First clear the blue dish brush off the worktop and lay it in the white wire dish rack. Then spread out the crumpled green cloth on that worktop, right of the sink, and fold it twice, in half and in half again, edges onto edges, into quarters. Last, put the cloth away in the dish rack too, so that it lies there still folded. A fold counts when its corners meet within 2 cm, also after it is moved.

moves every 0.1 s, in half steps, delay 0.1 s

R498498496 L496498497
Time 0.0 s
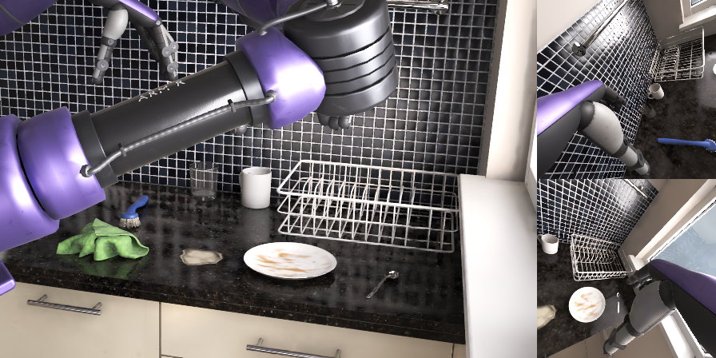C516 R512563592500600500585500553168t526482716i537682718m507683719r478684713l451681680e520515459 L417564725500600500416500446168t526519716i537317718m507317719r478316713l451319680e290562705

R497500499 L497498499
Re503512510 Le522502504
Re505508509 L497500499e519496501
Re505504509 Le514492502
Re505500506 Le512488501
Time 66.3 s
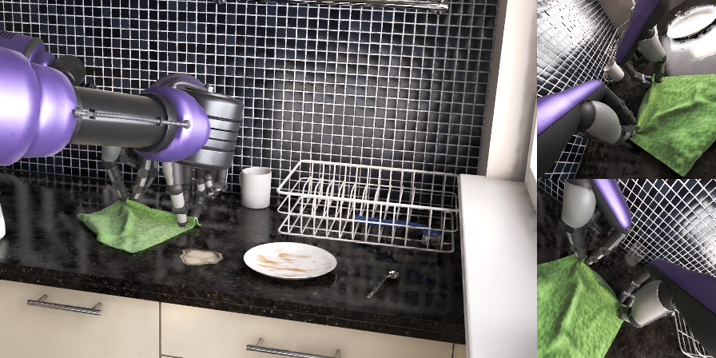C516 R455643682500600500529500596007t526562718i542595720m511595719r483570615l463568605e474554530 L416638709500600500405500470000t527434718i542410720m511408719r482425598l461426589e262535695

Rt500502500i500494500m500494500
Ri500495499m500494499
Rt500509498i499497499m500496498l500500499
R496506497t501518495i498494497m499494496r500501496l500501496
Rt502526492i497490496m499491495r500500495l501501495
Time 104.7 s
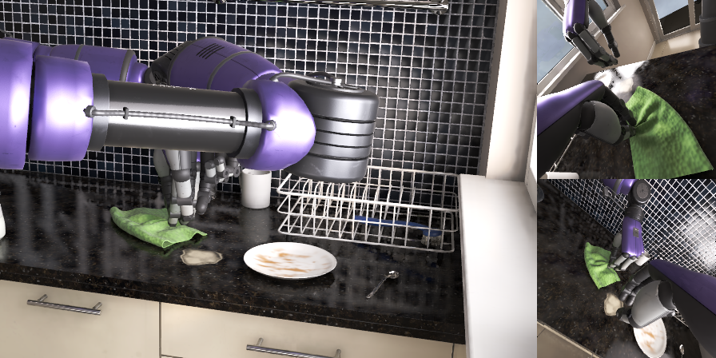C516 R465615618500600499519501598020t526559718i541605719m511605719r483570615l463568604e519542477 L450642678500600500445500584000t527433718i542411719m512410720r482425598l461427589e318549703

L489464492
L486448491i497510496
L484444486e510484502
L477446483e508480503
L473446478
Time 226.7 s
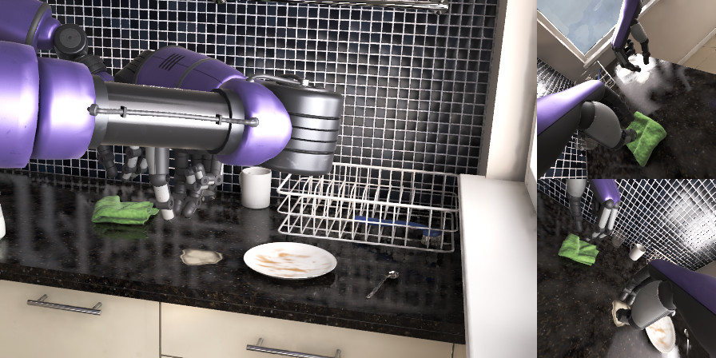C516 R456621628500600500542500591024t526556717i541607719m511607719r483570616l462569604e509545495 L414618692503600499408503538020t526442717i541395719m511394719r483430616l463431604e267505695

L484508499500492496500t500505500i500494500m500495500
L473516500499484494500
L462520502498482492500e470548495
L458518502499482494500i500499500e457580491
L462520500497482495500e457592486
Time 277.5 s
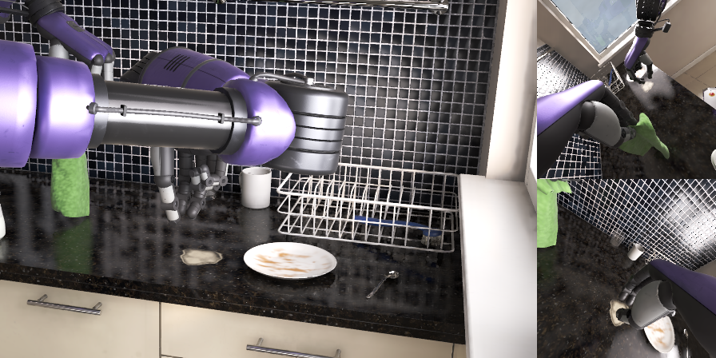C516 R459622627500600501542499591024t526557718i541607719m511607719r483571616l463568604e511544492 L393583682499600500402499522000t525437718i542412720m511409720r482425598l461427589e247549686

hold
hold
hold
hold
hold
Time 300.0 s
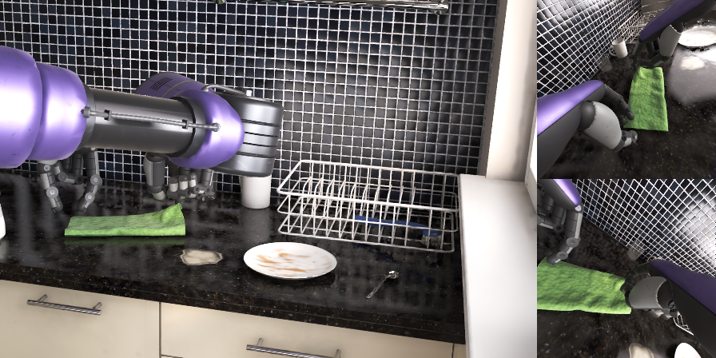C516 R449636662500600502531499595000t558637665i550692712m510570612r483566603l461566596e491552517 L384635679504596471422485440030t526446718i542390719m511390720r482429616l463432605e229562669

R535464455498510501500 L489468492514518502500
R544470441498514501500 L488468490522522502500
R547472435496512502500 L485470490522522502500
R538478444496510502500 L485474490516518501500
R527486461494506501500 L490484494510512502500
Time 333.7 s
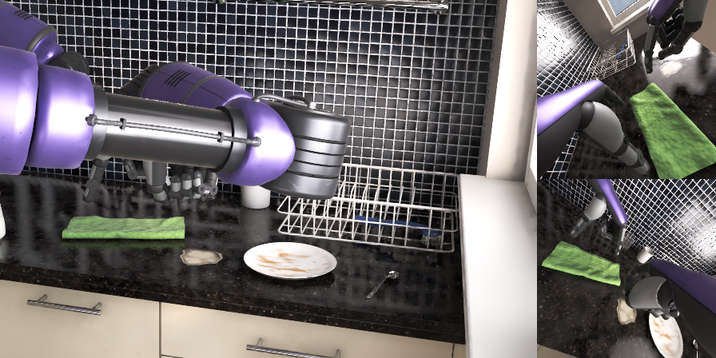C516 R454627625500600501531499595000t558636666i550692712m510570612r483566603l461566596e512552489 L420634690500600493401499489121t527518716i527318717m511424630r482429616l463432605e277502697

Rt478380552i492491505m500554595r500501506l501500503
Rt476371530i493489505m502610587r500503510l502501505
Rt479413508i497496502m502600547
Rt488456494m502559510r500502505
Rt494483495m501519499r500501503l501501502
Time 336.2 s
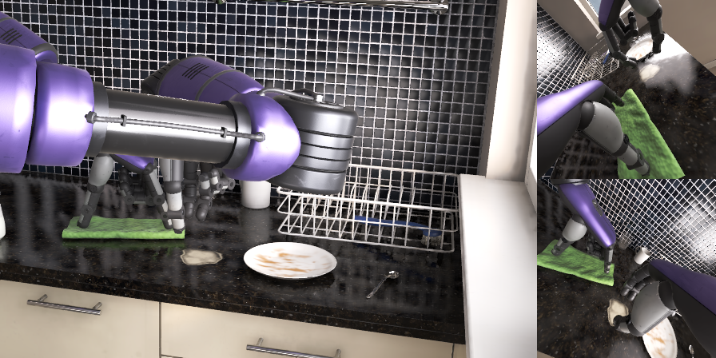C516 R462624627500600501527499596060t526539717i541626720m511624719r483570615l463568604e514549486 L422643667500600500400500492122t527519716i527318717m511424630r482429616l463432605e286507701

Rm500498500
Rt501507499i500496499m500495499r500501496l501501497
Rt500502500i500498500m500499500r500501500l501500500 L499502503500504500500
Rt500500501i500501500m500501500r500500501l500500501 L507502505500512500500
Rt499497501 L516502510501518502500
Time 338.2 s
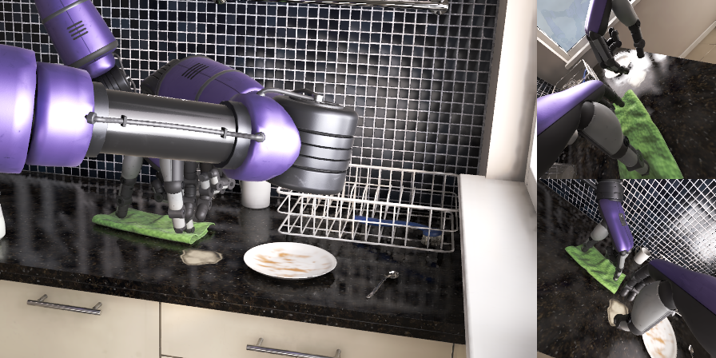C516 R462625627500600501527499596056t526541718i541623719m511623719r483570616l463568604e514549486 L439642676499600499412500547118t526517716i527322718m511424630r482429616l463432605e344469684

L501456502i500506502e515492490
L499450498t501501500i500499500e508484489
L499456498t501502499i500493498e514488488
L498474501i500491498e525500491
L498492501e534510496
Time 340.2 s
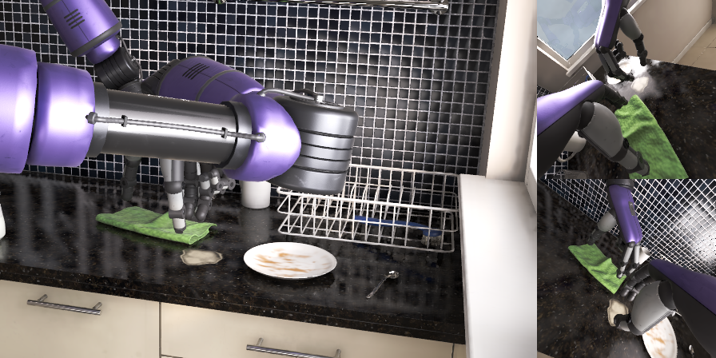C516 R463625628500600501527499596054t526542718i541622719m511622719r483570616l463568604e513549487 L439632677499600500411499546168t526516717i541324720m511319719r482429616l463432605e336463682

R497498504i500495500m500495500 L471488509500472500500t500488500i500506499m500512500
R498498505t500503499i500499500m500499500 L469486510500468500500t500492499i500508499m500512500
R499500507t501507498i500497499m500497499r500501497l501501497 L468486508500468500500t500487500i500512500m500512500
R497502508t500500499i500499500m500499500r499500500l501500500 L467486506500468500500t500487500i500511500m500512500
R498500510t500498500 L465488507500466500500t500487500i500512500m500512500
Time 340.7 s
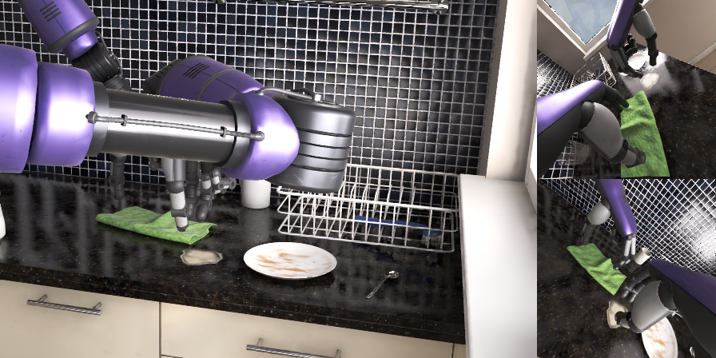C516 R463625629499600501527500596039t527551717i541616719m511616719r483571614l463569603e513549488 L432629679500600500402500519126t526492718i541340719m511339719r482429616l463432605e318462685

R497500515t499496501r500500502 L464492505501466502500t500489500i500512500m500512500
R494502519 L466494504501468502500t500490500i500511500m500512500
R491502521502498499500 L470496502501468502500t500491500i500512500m500512500
R491502525502496499500 L471498501499468503500t500491500i500512500m500512500
R488502529502494499500 L472500499499468503500t500491500i500512500m500512500e500526513
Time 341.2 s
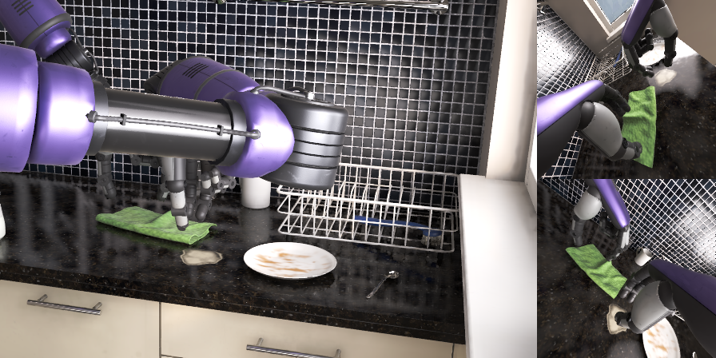C516 R462626635499600500526500597043t526547717i541616719m511616719r483571616l463568604e510549493 L424627680501600500401501485091t526476718i541358720m511359719r482429616l463432605e300469689

R488504533502494499500 L474502498499468503500t500491500i500512500m500512500e504530516
R485506537 L471506497502468504500t500491500i500512500m500512500
R485504537504496500500 L471506497502468504500t500491500i500512500m500512500
R485504535504494500500 L472506494499470503500t500491500i500512500m500512500
R489504535504496498500 L473504496499470503500t500491500i500505500m500505500
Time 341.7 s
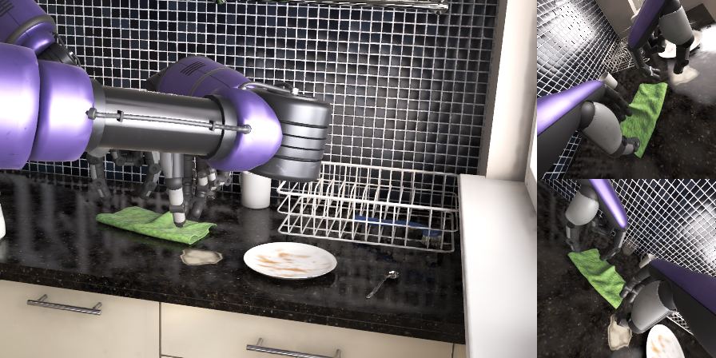C516 R459628644499600500521501598042t526547717i541616719m511616719r483571616l463568604e505549501 L417628679500600500411501454058t526462718i541377720m511378719r482429616l463432605e291480693

R486504534504496498500 L476504497501470502500t500497500i500501500m500501500
R486504530 L478506496501474502500t501496499i500504499m500503499r500500498l500499498
R489502522504498500500e483522516 L482506496500482504500t500498500i500503500m500502500r500500499l500500499
R494500514 L487502498500488504500t500496499i500502499m500502499
L493500499t501488498i500505499m500505499r500499496l501499497
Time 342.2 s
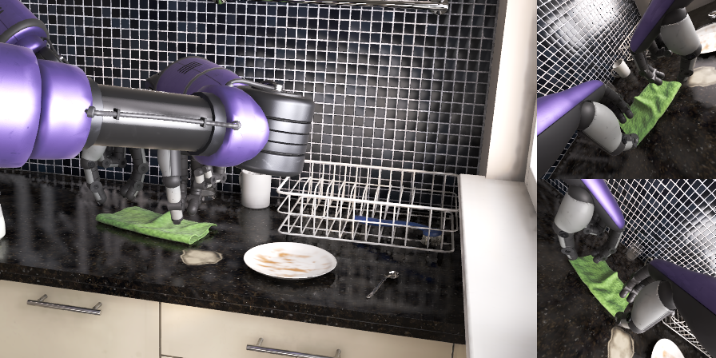C516 R456629653499600500517501598042t526548717i541616719m511616719r483571616l463568604e500550507 L412629678501600500425501434044t526454717i541384719m511384719r482430615l462432604e292484695

L496500500499500503500t500499500i500501500m500501500r500500501l501500500
Lt500494499i500504500m500503500r500500498l501500498
Lt499505502i500497501m500497501r500501503l500501502
Ll500500502
Lr500500502
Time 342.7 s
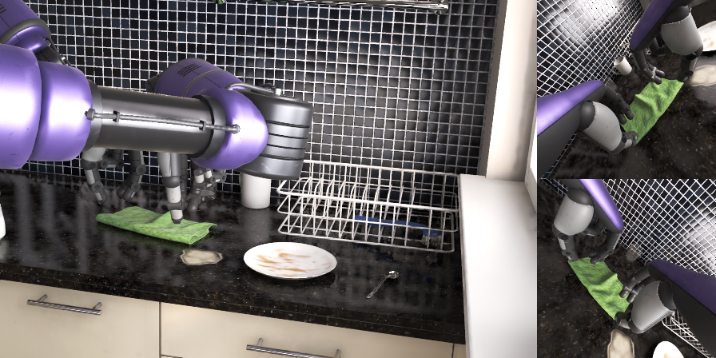C516 R456629653500600501518499598042t526548717i541616719m511616719r483571616l463568604e500551506 L412629678499600500426499433037t526450717i541386719m511386719r483430614l462432603e293483695

hold
hold
hold
R496518497504498498500 L496518500503500496500
R495538496506498499500 L495538498506500495500
R497552495509500500500 L494550497505500493500e542546521
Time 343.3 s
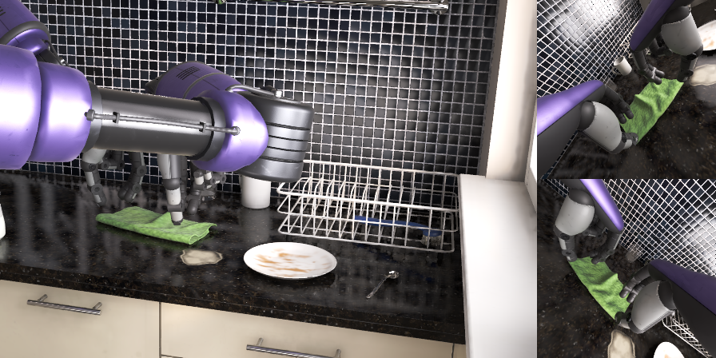C516 R456633653500600503517497599042t526548717i541616719m511616719r483571616l463568604e501553505 L412633678501600502426502433042t526452718i541384719m511384719r483430616l462432604e294488697

R498546496508500498500 L495546498505500493500e539544518
R500532496506500499500 L495534498
R496522497 L495524498
R497520499 L497520499
R497520499 L497518499
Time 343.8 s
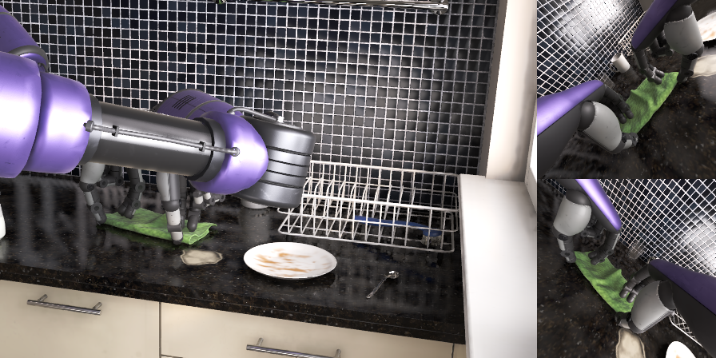C516 R456642653501600508517492598042t526548717i541616719m511616719r483571616l463568604e501560503 L412642678504600505426506433042t526452718i541384719m511384719r483430616l462432605e297496700

R497512499 L496510500
L496510500
Lt501501500
Rt501500500 Li501500500
Rt502500501
R499506498497500499500m500500501 L496508500t502501500
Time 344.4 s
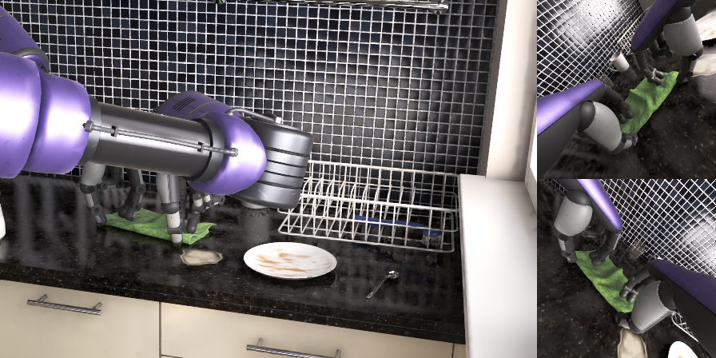C516 R456642653500600507517493598042t525548717i541616719m511616719r483571616l463568604e500560503 L412642678504600504426506433042t525452718i541384719m511384719r483430616l462432605e297496700

L496506500498498501500
L496504500m500499501
R499504498500502500500t502499500
Ri501500500
Li500499500
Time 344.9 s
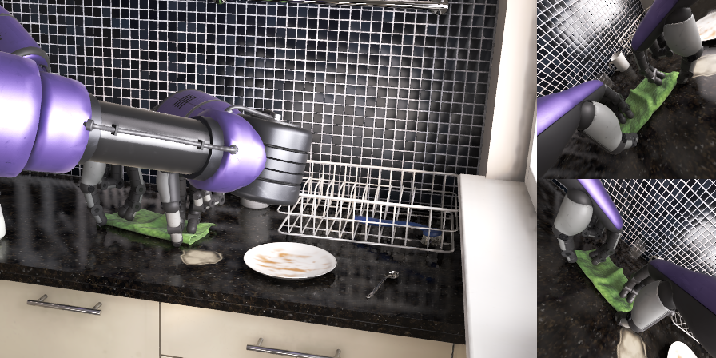C516 R456642654500600506517494598041t527548718i541616719m511616719r483571616l463568604e500559504 L412642678504600503426505433042t527453718i542385719m511384719r483430616l462432605e297496700

Rt500505500i500496500m500495500 Lt499496500i500503500m500504500
Li500504500m500505500
Rt499506500i500495500m500494500 Lt499495500
Rt499505500i500495500m500494500 Lt500496500i500504500m500505500
Rt500505500m500495500 Lt500496500i500504500m500505500
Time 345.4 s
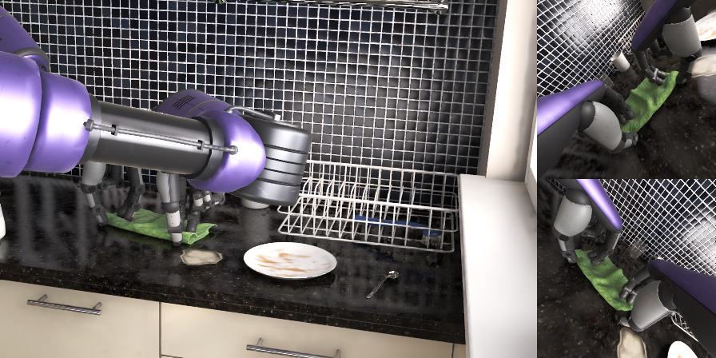C516 R456642654501600506517494598032t527553718i542611719m511610719r483571616l463568604e500559504 L412642678504600504426505433034t526449718i542388719m511389719r483430616l462432605e297496700

Rt500505500i500495500m500494500 Lt500496500i500504500
Rt500505500i500495500m500495500 Lt500496500i500504500m500505500
Rt500506500i500495500m500495500 Lt500496500i500504500m500504500
Rt500506500i500495500m500495500 Lt500496500i500504500m500504500
Rt500506500i500495500m500495500 Lt500496500i500504500m500504500
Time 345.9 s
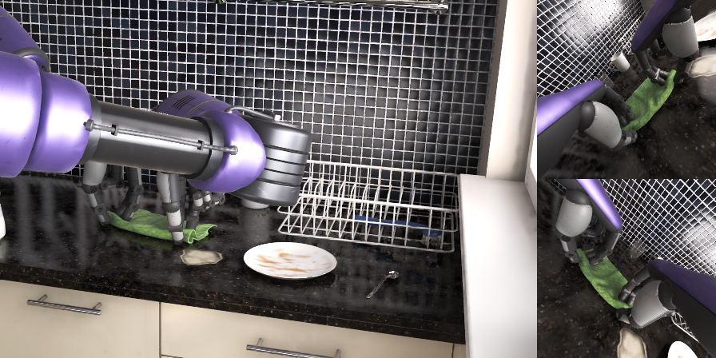C516 R456642654501600506517494598016t527560718i542604719m511602719r483571616l463568604e500559504 L412642679504600504426506433022t527443718i542394719m511395719r483430616l462432605e296496700

Rt500506500i500495500m500495500 Lt499496500i500504500m500504500
Rt499506500i500495500m500495500 Lt499496500i500504500m500504500
Rt500506499i500495500m500495500 Lt500495500i500504500m500504500
Rt500507499i500495500m500494500 Lt500495500i500504500m500504500
Rt500507499i500494499m500499499 Lt500495500i500504500m500504500
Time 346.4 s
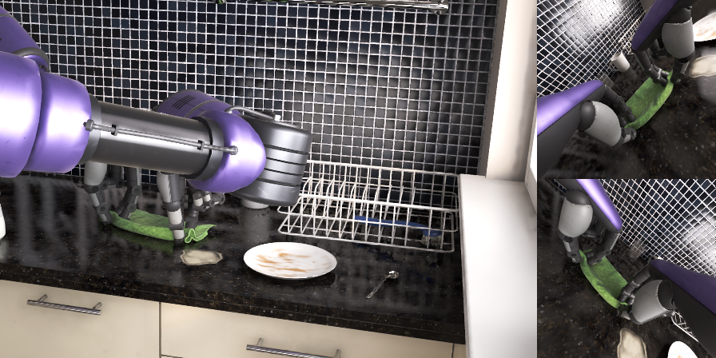C516 R456642654501600506517494598003t526567718i542597720m511596720r483571616l463568604e500559504 L412642679504600504426506432010t526437718i542400719m511401719r483430616l462432605e296496700

Rt500502499i500494499 Lt500495500i500505500m500505500
Rt500504499i499498500m499497499 Lt500494499i500505500m500505500
Rt500512496i498495498m499492498r500500497l500500498 Lt500493499i500506500m500501500
Rt501521493i497492496m499489496r500500495l501500495 Lt500492498i499503499m499503499r500500499l501500499
R500506496t502527490i497489495m499487494r500500495 Lt501483495i498507497m499507497r500499495l501499496
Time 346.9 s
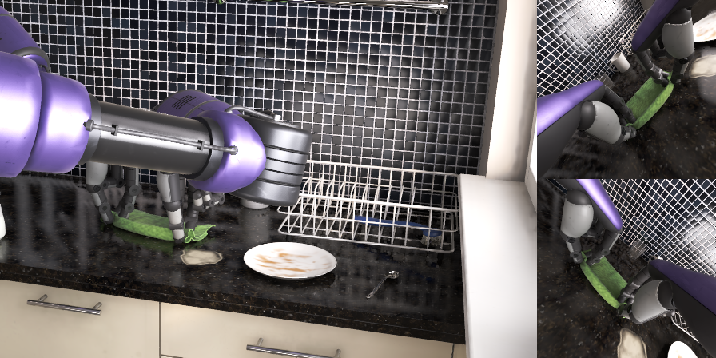C516 R456642654500600506517494598001t526567719i542594720m511595720r483571614l463568603e500559504 L412642679504600504426506432005t527435719i542405720m512403720r483430616l462432604e296496700

Rt502526491r500500495l501501496 Lt502475491i497511495m499512495r500500495l501499495
Rr500500495l501501496 Lt502474491i497512496m499513495r500500495l501499496
Rr499501495l501501496 Lm499512495r500500495l501499496
Rr499501495l501501496 Lr500499495l501499496
Rr499501495l500501496 Lr500499495l501499496
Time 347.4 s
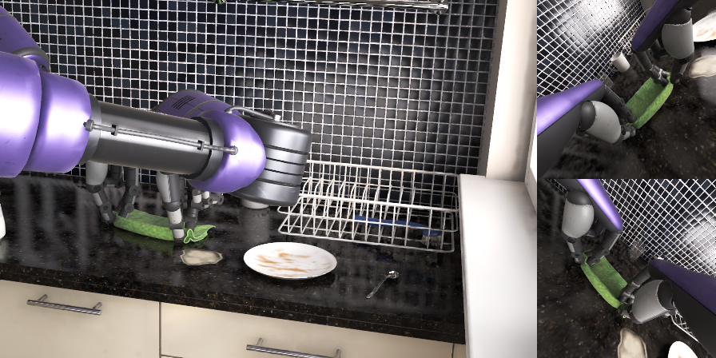C516 R456642654500600506517494598000t526569718i541595719m511594719r483571606l463570596e500559504 L412642678504600504426506433001t527432718i541405720m511405719r483429608l463430598e297496700

Rr500501495l500501496 Lr500499495l500499496
Rr500501495l500501496 Lr499499495l500499496
Rr500502497l500501497 Lr499499495l500499496
Rr499502498l500502498 Lr499499496l500499496
Rr499503498 Lr500498497l500499497
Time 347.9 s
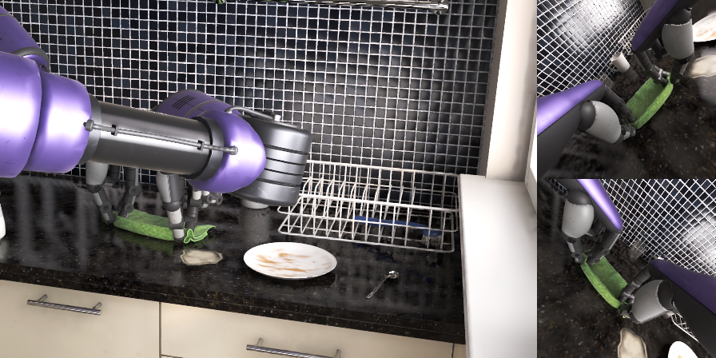C516 R456642654500600506517494598000t526569718i541595719m511594719r483572600l462572590e500559504 L412642678504600504426506433001t527432718i541405720m511405719r483428601l462428591e296496700

Rl500501499 Ll500499498
Rr500503498 Lr500497499
Lr499497499
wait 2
R502488499496500500500 L496490500497500504500
R501472502494500501500 L499472503497500506500
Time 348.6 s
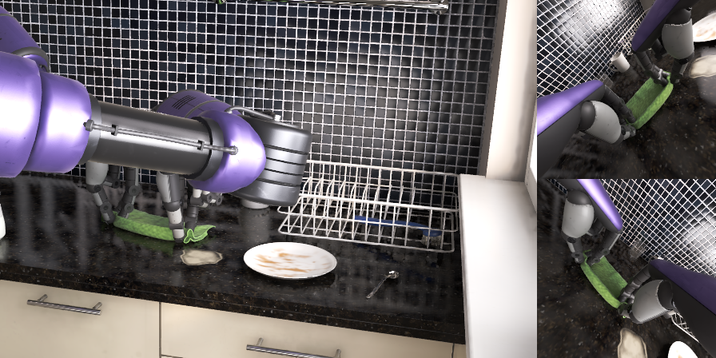C516 R456642654500600506517494598000t526569718i541595719m511594719r483576598l461573589e500559504 L412642678504600503426505433001t527432718i541405720m511405719r482425598l461427589e296495699

R502458504492500502500 L501460506495500507500
R503450505492500502500 L504452507495500507500e535434481
R506440511494500501500 L506442511497500506500
R506434512494500501500 L506434515497500506500
R506434512494500501500e485474524 L505434513494500505500
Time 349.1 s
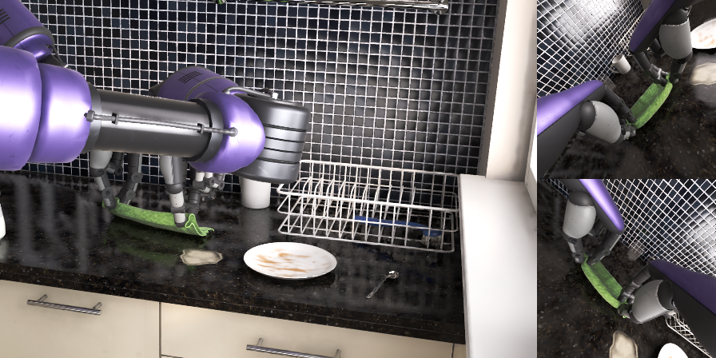C516 R457630656498600500517501599000t526569718i541595719m511594719r483576597l461573589e499548509 L414630680499600498426498433001t527433718i541406720m511405719r482425598l461427589e294481694

R504438507495500503500 L501436511496500505500
R499446498495500503500 L497446504496500505500i498511496
R496452493495500503500 L494454497496500505500
R492460489495500503500e496470509 L491460491496500505500e537446476
R494470488e499460507 L491466491498500505500e542454480
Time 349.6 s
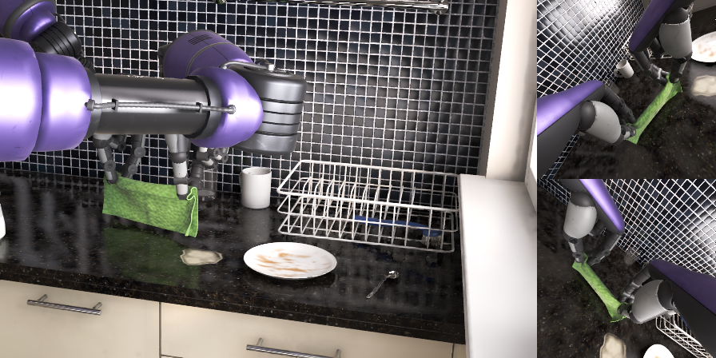C516 R457615656495600494516507598000t526569718i541594719m511594719r483576597l461573589e498539512 L414616680496600492426492433001t527433718i542406720m511405719r482425598l461427589e290467687

R495480491498500501500e498474505 L495480494e541474492
L495494496499500503500e540488499
R499500498 L496500500e539494502
hold
hold
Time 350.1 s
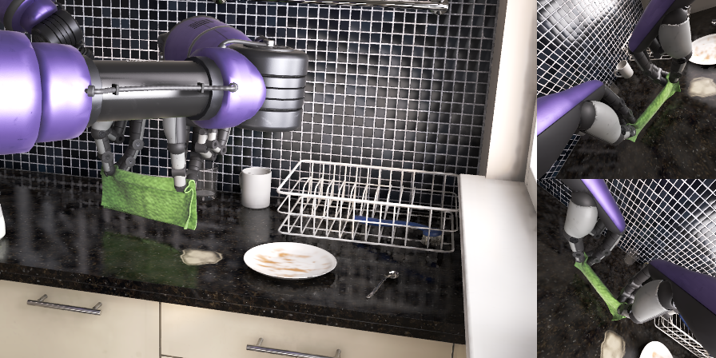C516 R456613655494600492516509598000t526569718i541594719m511594719r483576597l461573589e498534512 L413613679494599491426489433001t527433718i542406720m511405719r482425598l461427589e291464685

hold
hold
hold
hold
hold
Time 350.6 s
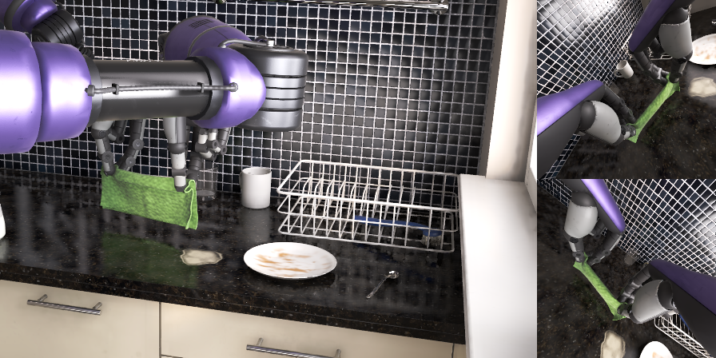C516 R456612655494600492516509598000t526569718i541594719m511594719r483576597l461573589e498534512 L413612679494599491426489433001t527433718i542406720m511405719r482425598l461427589e291464685

hold
hold
hold
hold
hold
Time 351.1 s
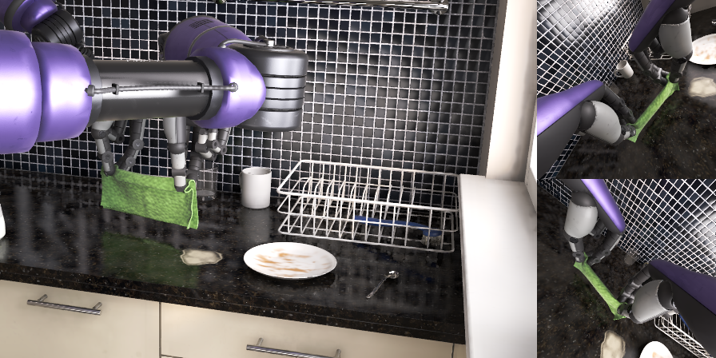C516 R456612655494600492516509598000t526569718i541594719m511594719r483576597l461573589e498534512 L413612679494599491426489433001t527433718i542406720m511405719r482425598l461427589e291464685

hold
hold
hold
hold
hold
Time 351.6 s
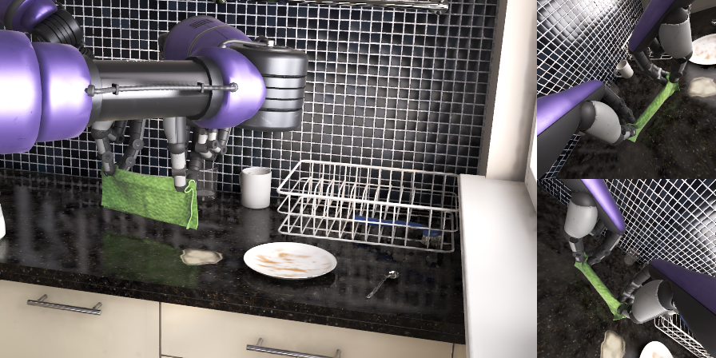C516 R456612655494600492516509598000t526569718i541594719m511594719r483576597l461573589e498534512 L413612679494599491426489433001t527433718i542406720m511405719r482425598l461427589e291464685

hold
R503512505496500502500 L499512507498500501500
R507524514495500503500 L504524516496500502500
R512530523495500503500 L510530524495500503500
R513526525495500503500 L512528528493498504500
R515520524496502502500 L511522526495498503500
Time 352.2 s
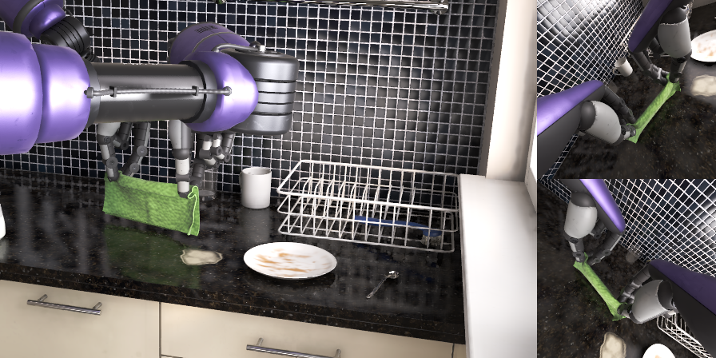C516 R459618659491599487516515598000t527569718i541594719m511594719r483576597l461573589e493537517 L415619684491599486427484434001t527433718i542406720m511405719r482425598l461427589e297465687

R513518525498502501500 L512518528497500499500
R515518528 L513518529499500498500
R515518528 L511518530
R515516524 L511516526
R509512518 L508512520
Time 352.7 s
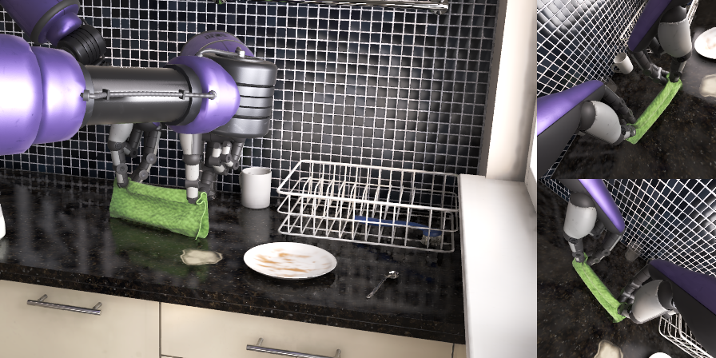C516 R463624666490598484516517597000t527569718i541594719m511594719r483576597l461573589e486540524 L420624691490598484427482434001t527433718i542406720m511405719r482425598l461427589e304467688

R505506509 L504506512
hold
hold
hold
hold
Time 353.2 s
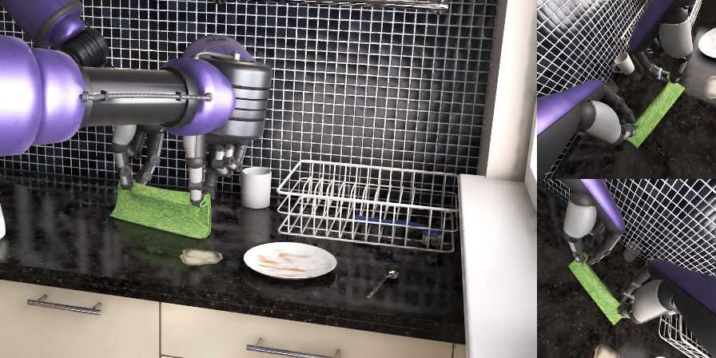C516 R464625668491599486516516597000t526569718i541594719m511594719r483576597l461573589e485541524 L421625693491598485427483434001t527433718i542406720m511405719r482425598l461427589e304469689

L496500500
hold
hold
R504502507 L499504507
R508510516502500499500 L507512517503500501500
